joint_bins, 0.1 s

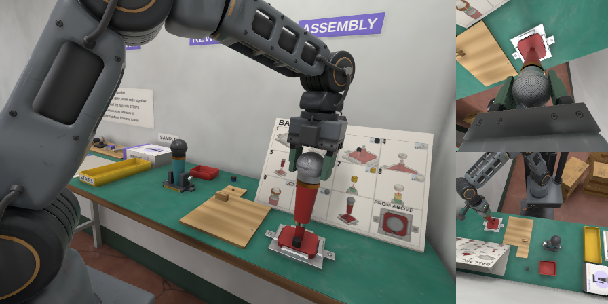R joints 46 18 87 0 75 155, 388 -334 189, 1 0 -100, -35 -94 0, 54. Torso joints 377. Base. Camera -64 -305 319, 92 31 -25, 34 -94 7

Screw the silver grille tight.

128 128 127 128 129 132 183 128 128 128 128
